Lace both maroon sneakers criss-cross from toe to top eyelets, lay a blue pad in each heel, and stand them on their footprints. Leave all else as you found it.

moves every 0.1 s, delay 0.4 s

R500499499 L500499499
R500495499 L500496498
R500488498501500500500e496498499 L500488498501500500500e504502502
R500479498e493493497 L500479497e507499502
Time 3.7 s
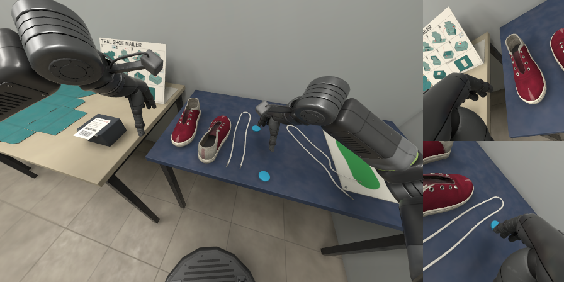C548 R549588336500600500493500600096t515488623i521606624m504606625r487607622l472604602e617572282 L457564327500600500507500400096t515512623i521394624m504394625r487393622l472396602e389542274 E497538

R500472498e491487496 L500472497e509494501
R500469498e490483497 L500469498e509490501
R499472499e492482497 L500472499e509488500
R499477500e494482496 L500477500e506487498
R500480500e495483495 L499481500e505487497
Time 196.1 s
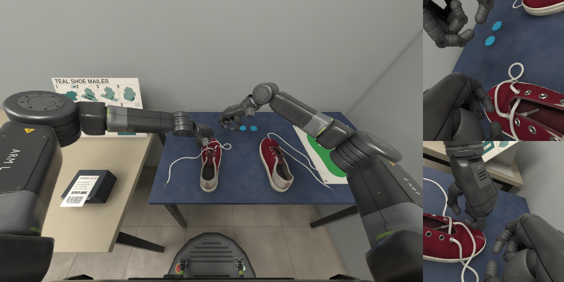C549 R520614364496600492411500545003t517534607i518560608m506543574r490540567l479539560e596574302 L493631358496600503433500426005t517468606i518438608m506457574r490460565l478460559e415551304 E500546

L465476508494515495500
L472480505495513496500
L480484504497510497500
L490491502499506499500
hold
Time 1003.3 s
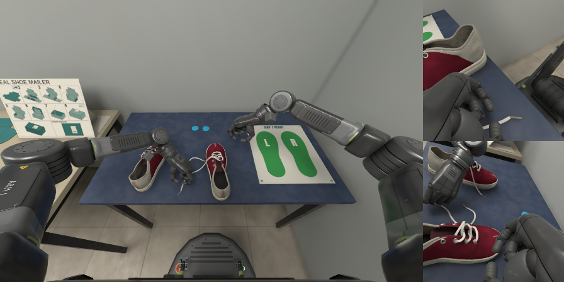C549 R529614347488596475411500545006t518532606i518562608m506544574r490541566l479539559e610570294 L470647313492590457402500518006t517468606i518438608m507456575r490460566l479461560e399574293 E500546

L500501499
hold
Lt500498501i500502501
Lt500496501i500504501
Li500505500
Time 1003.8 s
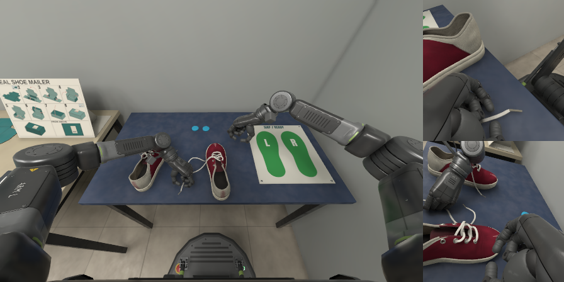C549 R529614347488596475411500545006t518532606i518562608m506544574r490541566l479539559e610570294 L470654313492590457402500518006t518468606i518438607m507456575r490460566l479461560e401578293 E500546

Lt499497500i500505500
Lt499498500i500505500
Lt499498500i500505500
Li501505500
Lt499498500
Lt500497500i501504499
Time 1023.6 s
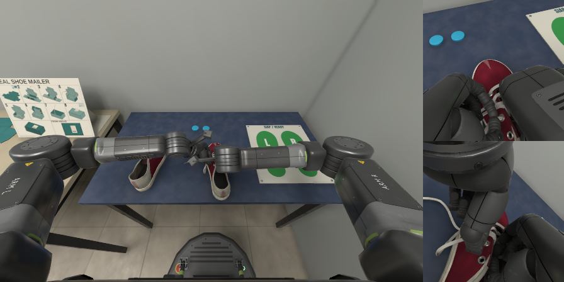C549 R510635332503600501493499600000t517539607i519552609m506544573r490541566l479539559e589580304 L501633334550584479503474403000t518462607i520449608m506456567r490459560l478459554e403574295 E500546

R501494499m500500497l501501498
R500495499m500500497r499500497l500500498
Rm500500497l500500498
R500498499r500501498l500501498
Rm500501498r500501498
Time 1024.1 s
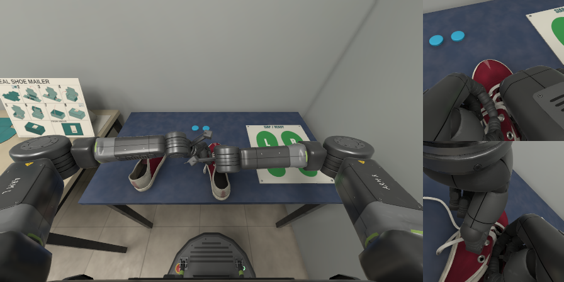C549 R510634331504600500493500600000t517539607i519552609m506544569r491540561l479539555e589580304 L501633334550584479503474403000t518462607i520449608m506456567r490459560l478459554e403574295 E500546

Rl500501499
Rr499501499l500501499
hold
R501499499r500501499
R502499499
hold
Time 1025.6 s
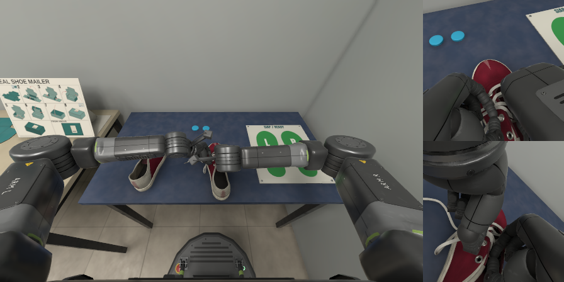C549 R510633331504600500493500600000t517539607i519552609m507545565r490542557l478541552e589579304 L501633334550584479503474403000t518462607i519449608m506456569r491459561l479460555e403574295 E500546

L490489500i500498500m500500502
L484484502502503500500e486485494
L482482503504508501500i500500499l501500501
L482484504505513503500i500501500
L485486504507517504500
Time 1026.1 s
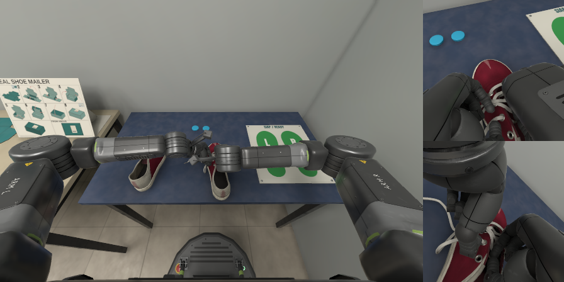C549 R510634331504600500493500600000t517539607i519552609m507545565r490542557l478541552e590579304 L501633334550584479503474403005t517468606i518439608m506456573r490460566l479460558e403574295 E500546

L487488504508519504500
L488488504508519504500
L488489504508518505500
L488488504508519505500
L488489503508519504500
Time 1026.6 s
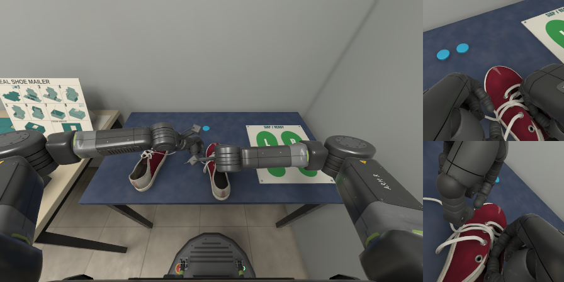C549 R510634331504600500493500600000t517539607i519552609m507545565r490542557l478541552e590579304 L492626336544587477488481403006t517468607i518438608m506456574r490460567l479461559e396566292 E500546

L488488503508519504500
L488488503508519504500
L488488504508519505500
L488489503508519505500
L488489503508519505500e496492497
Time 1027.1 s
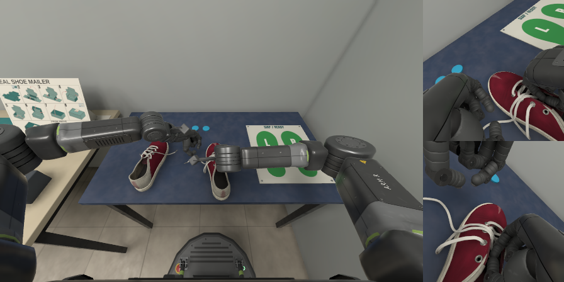C549 R510634331504600500493500600000t517539607i519552609m507545565r490542557l478541552e590579304 L485621338530593478458492410005t517468607i518438608m506456574r490460567l479461559e392560289 E500546

L488489503508519504500
L488489503508519504500
L489489503507517504500
L491492501506514504500
L493493501504511503500
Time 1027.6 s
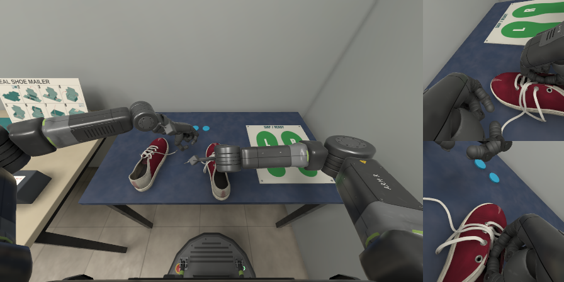C549 R510634331504600500493500600000t517539607i519552609m507545565r490542557l478541552e590579304 L479615340516597483432498427005t517468607i518438608m506456574r490460567l479461559e390557287 E500546

L496495500503508502500
L498497500502505501500
hold
hold
hold
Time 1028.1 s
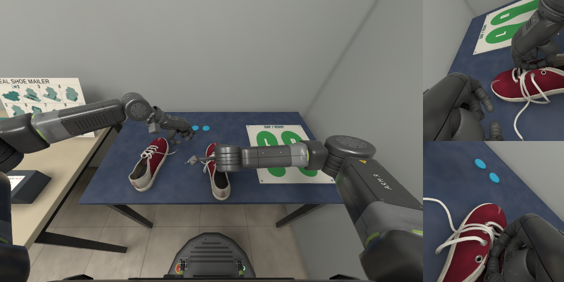C549 R510633331504600501493500600000t517539607i519552609m507545565r490542557l478541552e590579304 L473611342506599491415500448005t517468607i518438608m506456574r490460567l479461559e389555286 E500546

R500496499
R500493499
R500491499
R501491499
R501493499
hold
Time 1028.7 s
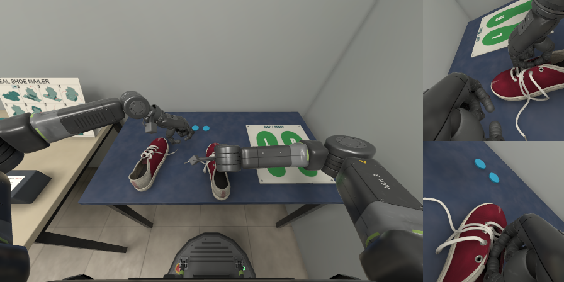C549 R510633331504600500493500600000t517539607i519552609m507545565r490542557l478541552e590579304 L472611342505600493412501452005t517468607i518438608m506456574r490460567l479461559e389556286 E500546

hold
hold
R504495500500501497500
R508491501500502494500e497489505
R512488502500503489500
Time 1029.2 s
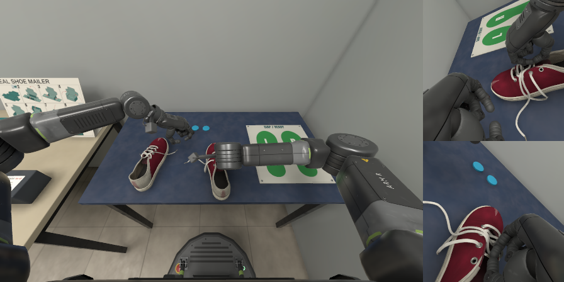C549 R510630331504600500493500600000t517539607i519552609m507545565r490542557l478541552e590578304 L472611342505600493412500452005t517468607i518438608m506456574r490460567l479461559e389556286 E500546

R515488502500504484500
R517488503500504481500
R518488503500505480500e482483510
R520487502499505481500e484474510
R523484502500505483500e488465509
R528481500500504488500e501460504
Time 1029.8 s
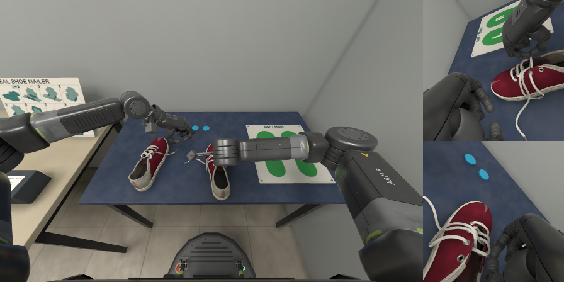C549 R515626332518598500497500600000t517539607i519552609m507545565r490542557l478541552e587573307 L472611342505600493412500452005t517468607i518438608m506456574r490460567l479461559e389556286 E500546

R532479498500504493500e511457499
R534478496500504498500e522457493 L501498499
R534478495500504500500e522460490
R534477495500504500500e526462486
R533478495499503500500e527473484
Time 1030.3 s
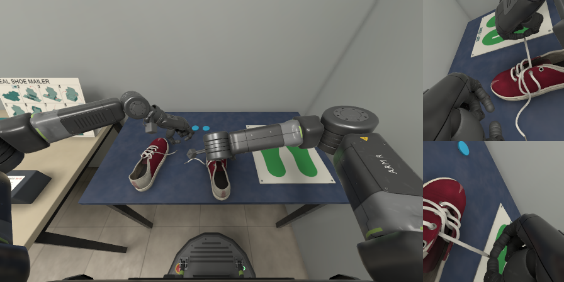C549 R527619334545589498505500600000t517539607i519552609m507545564r490542557l478541552e581559311 L472611342505600493412501452005t517468607i518438608m506456574r490460567l479461559e389556286 E500546

R529478496500503500500
R526485496
R521484498
R517488498
R510493499
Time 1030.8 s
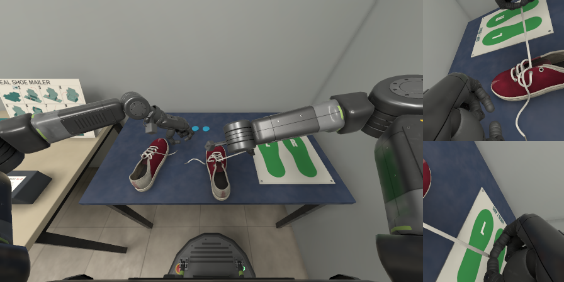C549 R543609333547588495511499599000t517539607i519552609m507545564r490542557l478541552e593541306 L472611342505600493413501452005t517468607i518438608m506456574r490460567l479461559e389556286 E500546

R504497499
hold
hold
hold
hold
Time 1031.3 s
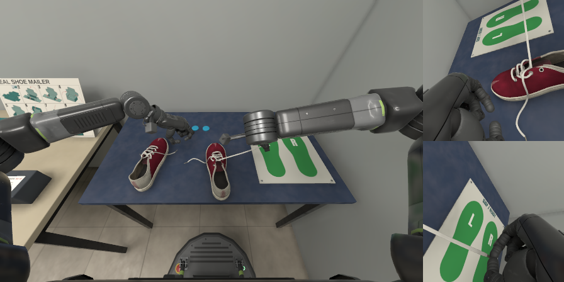C549 R552603332547588494512500599000t517539607i519552609m507545564r490542557l478541552e602537300 L472611342505600493412500452005t517468607i518438608m506456574r490460567l479461559e388556286 E500546

R504497499
R507495499500501500500
R509493498
R508494498
R505495499
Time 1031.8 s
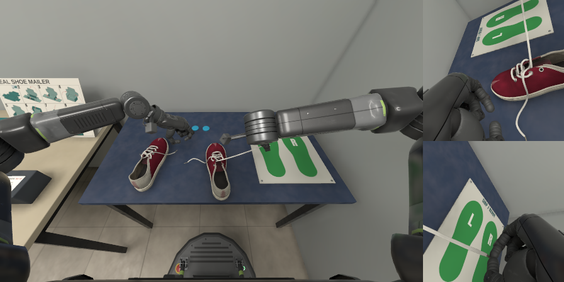C549 R553602332547588494512500599000t517539607i519552609m507545564r490542557l478541552e603537299 L472611342505600493412500452005t517468607i518438608m506456574r490460567l479461559e388556286 E500546

hold
hold
hold
R495513499500500501500
R489528499e487514512
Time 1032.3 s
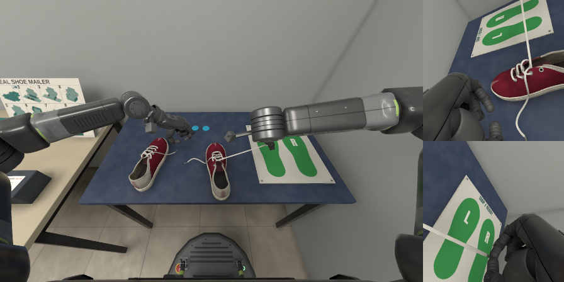C549 R556600332547588494513500599000t517539607i519552609m507545564r490542557l478541552e606537297 L472611342505600493412500452005t517468607i518438608m506456574r490460567l479461559e388556286 E500546

R483543499e480521518
R480549500500500501500e477526519
R479553500e476531518
R481553499500500502500e476534515
R491546496501505505500e488531507
R503537492502511508500
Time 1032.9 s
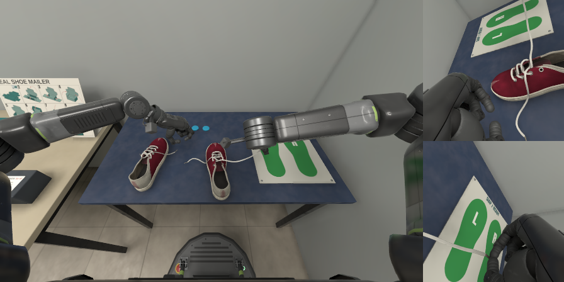C549 R552610332546588494513500599000t517539607i519552609m507545564r490542557l478541552e601541301 L472611342505600493412500452005t517468607i518438608m506456574r490460567l479461559e388556286 E500546

R509524490503517508500
R508516489503519507500
R505510490503520505500
R504509490502520504500
R502508490502520504500e499513499
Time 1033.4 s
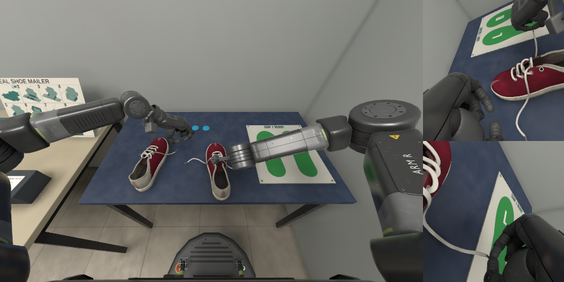C549 R546634330540591491520501598000t517539607i519552609m507545564r490542557l478541552e594556306 L472611342505600493412501452005t517468607i518438608m506456574r490460567l479461559e389556286 E500546

R502507489503520504500e497510500
R501507490503520504500e493501503
R500507490503520503500e493500504
R499507491504519503500e491496505
R499508490504519504500e493500503
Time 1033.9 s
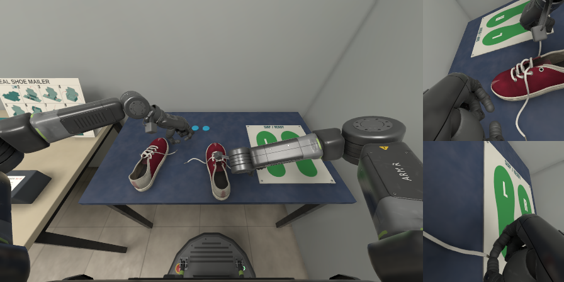C549 R548641325527595483552500586000t517539607i519552609m507545564r490542557l478541552e595565305 L472611342505600493412500452005t517468607i518438608m506456574r490460567l479461559e389556286 E500546

R498509490506519505500
R497512488508517506500
R496512489510511507500
R497510491511506507500
R499508489508502505500
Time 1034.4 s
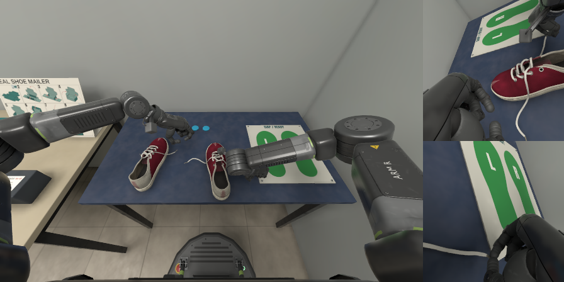C549 R547645320515597482577500563000t517539607i519552609m507545564r490542557l478541552e591565306 L472611342505600493412501452005t517468607i518438608m506456574r490460567l479461559e389556286 E500546

R501506486504501502500
R501503489t501502498i501498498m500500502r500499502l500500501
Rt500497499i499505499m500498504r500497503l501497503
Rt500493500i499509499m500499508r500500505l500499504
Rt500493500i499510500m500500504r500499504l500499503
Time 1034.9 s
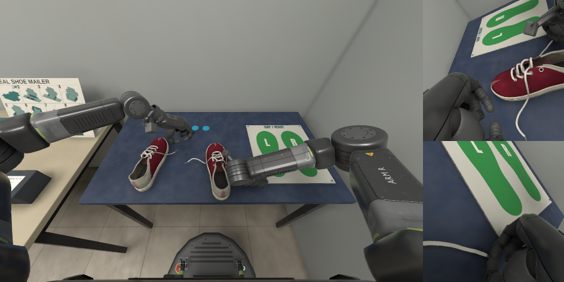C549 R545651316502600495587501548000t517539607i519552609m507545564r490542557l478541552e593572304 L472611342505600493412500452005t517468607i518438608m506456574r490460567l479461559e388556286 E500546

Ri499506500m500500502r500500503l500500502
Rm500500502r500500502l500500502
Rr500500502
Rr500500502l500500502
Rm500500502r500500502
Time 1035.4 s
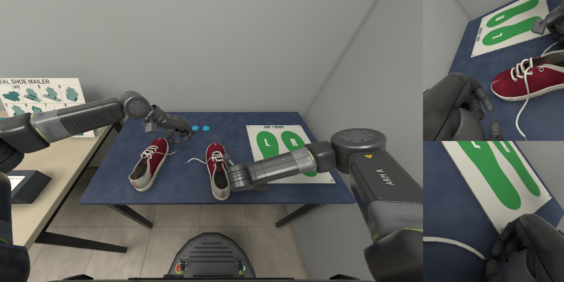C549 R545652314501600496588501548003t517534607i518560608m507544571r490541562l478540556e593573304 L472611342505600493412500452005t517468607i518438608m506456574r490460567l479461559e389556286 E500546

hold
Rl501500501
hold
hold
R501487499501496500500
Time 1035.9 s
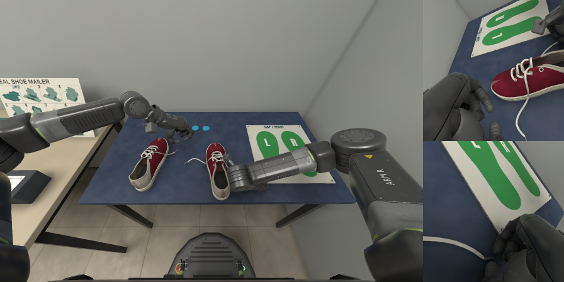C549 R545652314501600496588501548006t518532607i518562608m507543574r490540565l478539558e593573304 L472611342505600493412500452005t517468607i518438608m506456574r490460567l479461559e389556286 E500546

R501474499501492500500e507481501
R501470500501487500500e508475501
R501476499500483500500
R501480501500480500500
R500482503500479500500
R500485506500479501500
R500487508500479501500
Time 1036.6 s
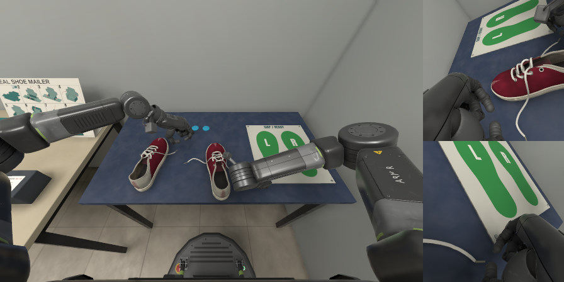C549 R546644314502600497582500557006t518532607i518562608m507543574r490540566l479539559e595567304 L472611342505600493412501452005t517468607i518438608m506456574r490460567l479461559e389556286 E500546

R500489511500479501500e516481491
R500491513500479501500e516482490
R500491514500479502500e517485487
R500491513500479502500e517486486
R500491514500479502500
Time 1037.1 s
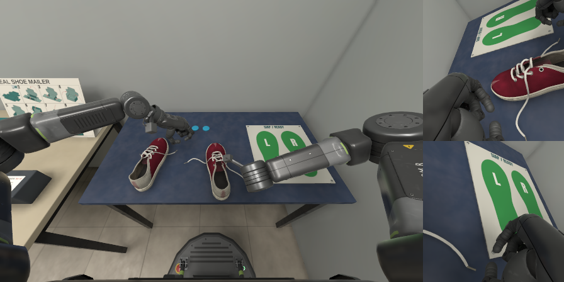C549 R545636316502600498557501582006t518532607i518562608m507543574r490540566l479539559e602558301 L472611342505600493412500452005t517468607i518438608m506456574r490460567l479461559e389556286 E500546

R500492514500479502500
R500492514500480502500
R500492514500480502500
R500492514500479501500
R499491514500479501500e515498485
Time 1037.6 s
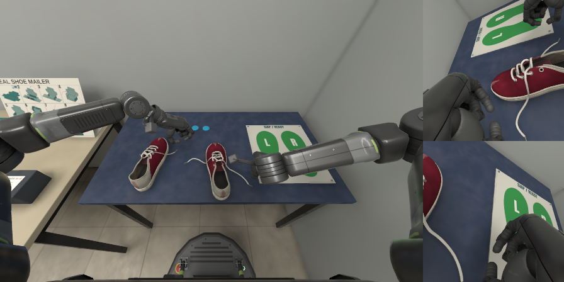C549 R545632323500600498524502597006t518532607i518562608m507543574r490540566l479539559e611550296 L472611342505600493412500452005t517468607i518438608m506456574r490460567l479461559e388556286 E500546

R499491514500479502500e511498487
R500492514500480502500
R500492514500479502500
R500492513499479501500e506497493
R499492513499479501500
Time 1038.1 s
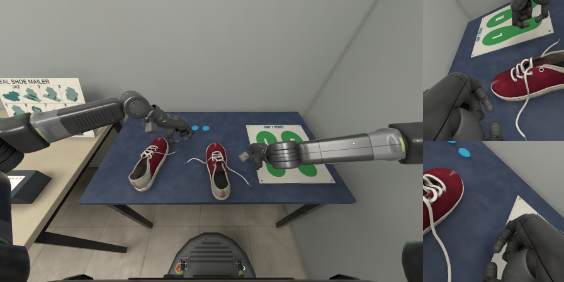C549 R544629331499600497488503599006t518532607i518562608m507543574r490540566l479539559e618547288 L472611342505600493412500452005t517468607i518438608m506456574r490460567l479461559e388556286 E500546

R499492513500479502500e500497499
R499491514500479502500e500497500
R500491514500479502500
R500492514500479501500
R499491515500479501500
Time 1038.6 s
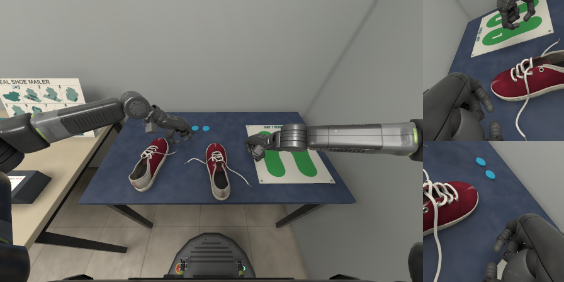C549 R544625338497600495454503589006t518532607i518562608m507543574r490540566l479539559e621544285 L472611342505600493412500452005t517468607i518438608m506456574r490460567l479461559e388556286 E500546

R498492513500479502500
R499492512500480502500
R499494508500485502500
R499495505500490501500
R499497502500493500500
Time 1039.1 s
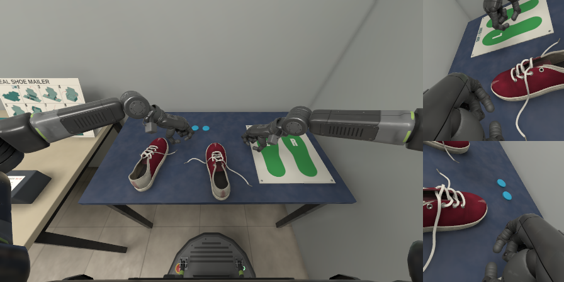C549 R544621345497600494426502567006t518532607i518562608m507543574r490540566l479539559e619543287 L472611342505600493412500452005t517468607i518438608m506456574r490460567l479461559e388556286 E500546

R500498502500495500500
R500498501500497500500
hold
hold
hold
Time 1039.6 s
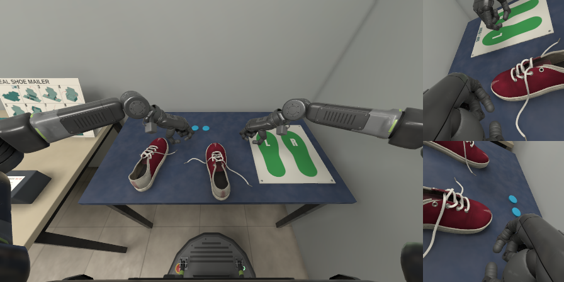C549 R543619350496600493412500548006t518532607i518562608m507543574r490540566l479539559e617549289 L472611342505600493412500452005t517468607i518438608m506456574r490460567l479461559e388556286 E500546

R492496494498500502500 L500503500500503500500
R483492489494500503500 L501508501499507500500
R475489484491500505500e493497507 L502513501498512500500
R473488482490500505500e492494507 L502517502498515500500
R476490484491500505500 L502520503498517500500
R482492488494500504500 L502521504498518500500
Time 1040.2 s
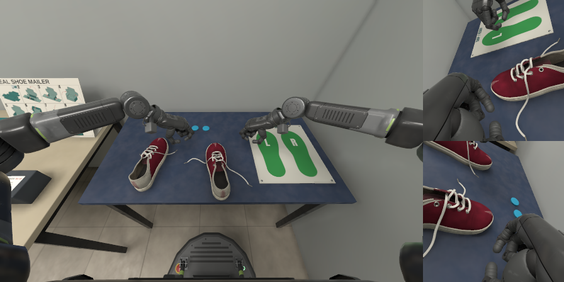C549 R542618350495600491411500545006t518532607i518562608m507543574r490540566l479539559e617549290 L472611342504600493412500453005t517468607i518438608m506456574r490460567l479461559e388556286 E500546

R490496493496500502500 L503522503497519501500
L504521503497519500500
R500498499 L504521503498519500500
L503522503498519500500
L502521503498519500500
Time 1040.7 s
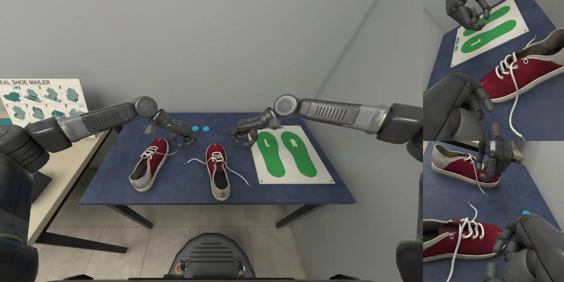C549 R531614342488597477411500545006t518532607i518562608m507543574r490540566l479539559e614548293 L473621344502599488403499476005t517468607i518438608m506456574r490460567l479461559e395563291 E500546

L502521503498519500500e530510515
L503521503498519501500
L503521503498518501500
L503521503498518501500
L502520502498518500500
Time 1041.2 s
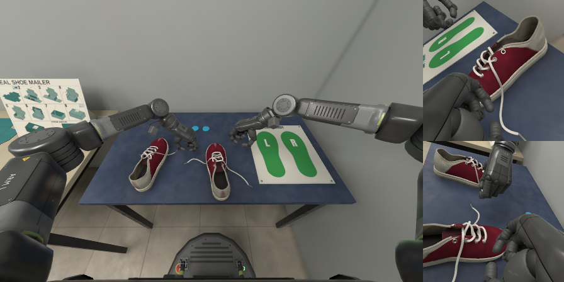C549 R530614341488596476411500545006t518532607i518562608m507543574r490540566l479539559e613548293 L474632346497599484400499509005t517468607i518438608m506456574r490460567l479461559e407571298 E500546

L502516501498516500500
L501513501498512500500
L501509501499508500500
L501506500500505500500
L500502499500503501500
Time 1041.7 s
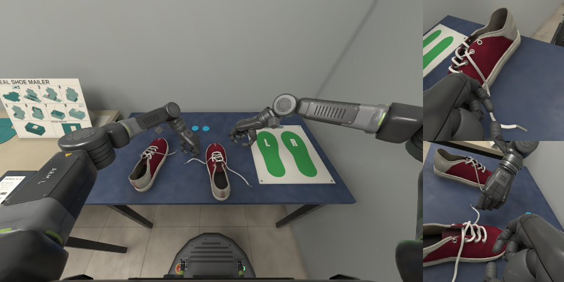C549 R530614341488596476411500545006t518532607i518562608m507543574r490540566l479539559e613548293 L475643347491598481408499540005t517468607i518438608m506456574r490460567l479461559e424576305 E500546

hold
hold
hold
hold
hold
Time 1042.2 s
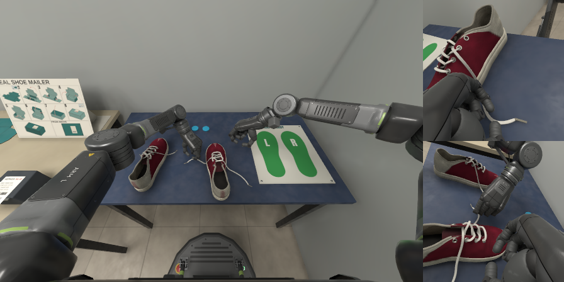C549 R530614341487596476411500545006t518532607i518562608m507543574r490540566l479539559e613548293 L476647348488597481415500553005t517468607i518438608m506456574r490460567l479461559e434579306 E500546

R498499499 L498499500
hold
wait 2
L500507498
L500515498501500499500
L500516498
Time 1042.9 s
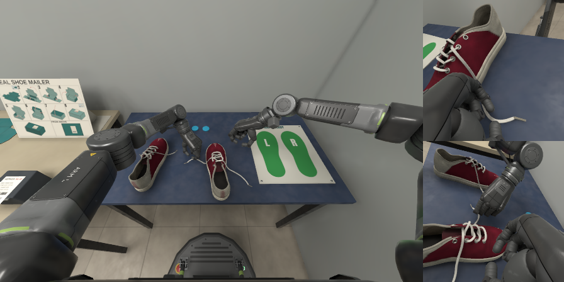C549 R529614341487596476411500545006t518532607i518562608m507543574r490540566l479539559e613548293 L475647348488597481415500553005t517468607i518438608m506456574r490460567l479461559e435578306 E500546

L500511499
L500505499
hold
hold
Lt500495500i500505500
hold
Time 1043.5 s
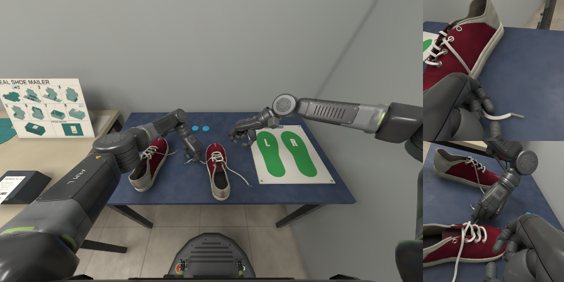C549 R529614341487596476411500545006t518532607i518562608m507543574r490540566l479539559e613548293 L476653348489598481415500553005t517468607i518438608m506456574r490460567l479461559e437582306 E500546

Li501505500
Li501505500
Li501505500
Lt500499500i500505500
Lt500498500i500505499
Lt500497500i500505499
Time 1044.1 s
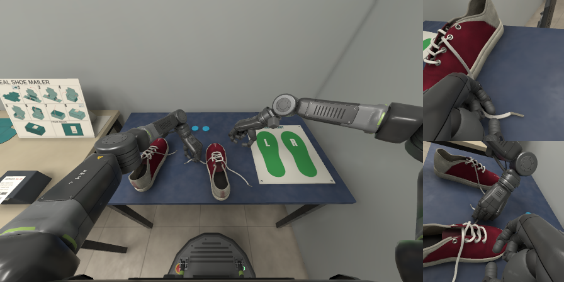C549 R529614341487596476411500545006t518532607i518562608m507543574r490540566l479539559e613548293 L476654348489598481415500553000t517464606i518443608m506456574r490460567l479461559e438582306 E500546

Lt500496500
Li501504498
Lt500498499i500503498r500500499
Lt500496497i501505496m500500497r500500497l500500498
hold
Lm500500497r500500497l500500497
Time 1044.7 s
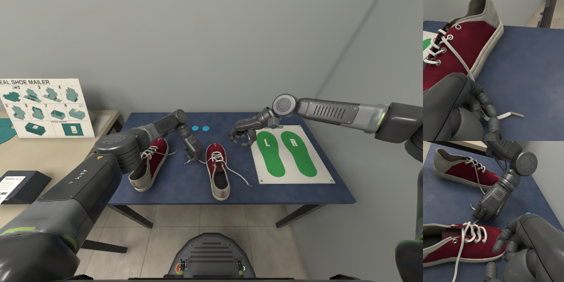C549 R529614341487596476411500545006t518532607i518562608m507543574r490540566l479539559e613548293 L476653348489598481415500553000t517462607i519449609m506456574r490460567l479461559e438582306 E500546

Lm500500497r500500497
Lm500500497r500500497l501499498
Lm500500497r500500497l501499498
R500498498500501500500 L499497499m500500497r500500497l500499498
R504495495500504500500 L499487498500498501500m500500497l500500498
R508491491499507501500 L500476498501495501500t500496498i501504497m500500497r500499498l500500498e477486502
R512487487499511501500 L500475497502489502500t500497499i501503498m500500499l500500499
R514486485498513501500 L500481496503484503500m500500501r500498500
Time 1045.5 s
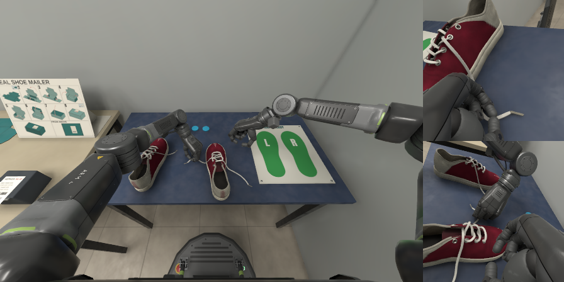C549 R529614341487596476411500545006t518532607i518562608m507543574r490540566l479539559e613548293 L476654348489598481415500553000t518462606i519449608m507456569r490460561l479460555e438582306 E500546

R512487488498511501500 L501488496504481504500r500499501l501500501
R508491491498508501500 L501490497504480504500m500500502
R504494495 L501492497504480504500l501500501
L501493497504480504500
L501493496504481504500e479488494
